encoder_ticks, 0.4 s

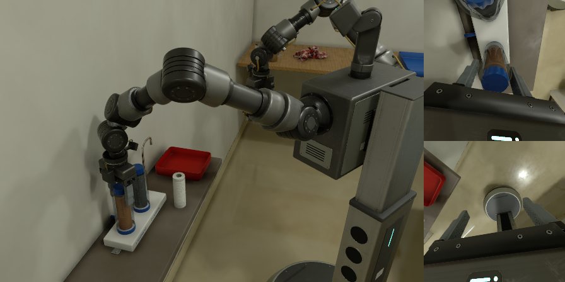R joints 137 -9 -129 102 -36 37 -158, 457 15 234, 0 0 -100, 0 -100 0, 110. L joints -17 124 -27 92 -43 31 26, 340 699 160, -1 0 -100, -97 -24 1, 61. Torso joints 697. Base. Camera -529 1039 854, 68 -54 -49, -62 -79 0
3601,1951,585,3209,1640,2464,254,110,1856,3459,1745,3092,1560,2402,2347,61,697,0,0,2048

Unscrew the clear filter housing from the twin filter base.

3602,1952,585,3210,1640,2464,254,110,1906,3401,1805,3081,1436,2362,2833,48,697,0,0,2048
